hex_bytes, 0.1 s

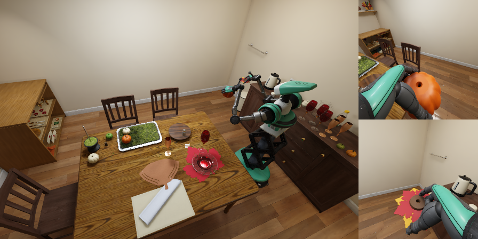R 887 1010 1863, -42 83 37, 41 -20 89, 62, tips 15 -6 125, 15 97 126, 6 45 63, -10 43 56, -22 42 51. L 593 983 1544, 22 84 49, 92 0 -40, 96, tips 15 19 119, 21 -108 123, 4 -108 125, -13 -105 122, -27 -100 105. Base. Camera 1414, 3 68 73, 100 -5 0

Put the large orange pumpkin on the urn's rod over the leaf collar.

80080080080080080083E8008008008008008008008008008008008008008008008008008008008008000008008008008008008008008008008008008008008008008767D580C
